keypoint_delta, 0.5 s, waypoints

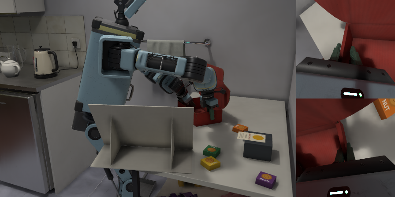R 332 599 1416, 20 98 6, 33 -1 -94, 9. L 261 595 1636, 54 70 47, 32 35 -88, 31. Base. Camera 641, -1 32 95, 100 3 0

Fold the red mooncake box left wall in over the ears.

R501501499502500488497499504 L501507503495496513502504492 B500500500
